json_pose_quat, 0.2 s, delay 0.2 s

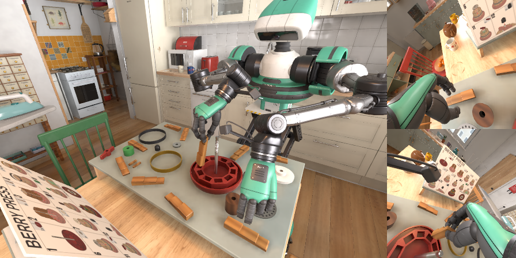R 586 12 297, 9 -9 -99, 95 -29 11, 3, tips 14 35 124, 23 53 126, 5 54 125, -10 42 56, -22 42 51. L 655 218 198, -11 -8 -99, -92 -38 13, 35, tips 15 -21 125, 24 -72 126, 6 -72 126, -10 -40 66, -21 -39 59. Base. Camera 978 359 595, -62 -64 -45, -71 71 -3
{"right": {"position": [0.586, 0.012, 0.297], "rotation": [0.062, 0.803, 0.593, 0.009], "gripper": 0.003, "thumb": [0.014, 0.035, 0.124], "index": [0.023, 0.053, 0.126], "middle": [0.005, 0.054, 0.125], "ring": [-0.010, 0.042, 0.056], "little": [-0.022, 0.042, 0.051]}, "left": {"position": [0.655, 0.218, 0.198], "rotation": [0.065, 0.830, -0.554, -0.024], "gripper": 0.035, "thumb": [0.015, -0.021, 0.125], "index": [0.024, -0.072, 0.126], "middle": [0.006, -0.072, 0.126], "ring": [-0.010, -0.040, 0.066], "little": [-0.021, -0.039, 0.059]}, "base": [0.000, 0.000, 0.000]}

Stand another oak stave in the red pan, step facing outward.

{"right": {"position": [0.597, 0.003, 0.269], "rotation": [-0.011, 0.844, 0.536, -0.009], "gripper": 0.000, "thumb": [0.018, 0.057, 0.116], "index": [0.021, 0.040, 0.121], "middle": [0.005, 0.044, 0.120]}, "left": {"position": [0.671, 0.236, 0.162], "rotation": [0.001, 0.769, -0.639, -0.002], "thumb": [0.015, -0.022, 0.125], "index": [0.024, -0.071, 0.126], "middle": [0.006, -0.071, 0.126]}}
